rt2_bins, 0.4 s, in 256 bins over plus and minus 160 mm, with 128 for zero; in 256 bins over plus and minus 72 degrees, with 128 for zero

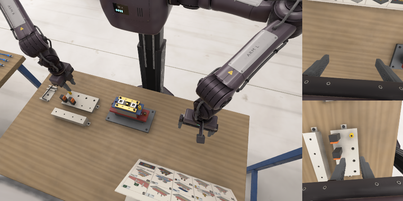R 360 -284 121, 0 0 -100, -100 0 0, 32. L 423 360 172, 0 0 -100, 1 -100 0, 110. Base. Camera 709 287 857, -46 -18 -87, -31 95 -3

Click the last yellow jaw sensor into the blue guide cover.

0 126 89 95 128 128 128 180 128 128 128 128 128 128 0 128 128 128
